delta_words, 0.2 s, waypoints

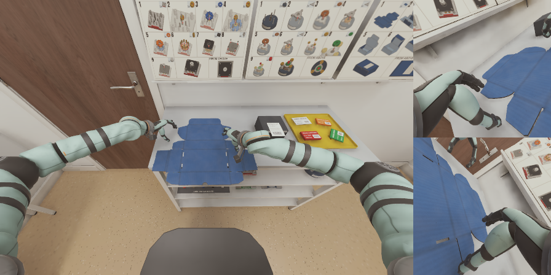R 110 499 401, 4 95 30, -55 -23 80, 81, tips 13 -11 103, 18 89 104, 3 90 105. L -173 504 457, 40 91 8, -33 22 -92, 65, tips 13 -1 104, 18 -78 106, 4 -79 105. Base. Head 0 45. Camera 550, 0 76 65, 100 0 0

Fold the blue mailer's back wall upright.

R left 20 down 4 near 18 tipaway 2 ccw 3 tipright 5t499501500i500500500m500500500 L left 3 down 2 away 10 tipnear 4 ccw 1 tipright 7 close 10t500494500i500503500m500505500 B500500500
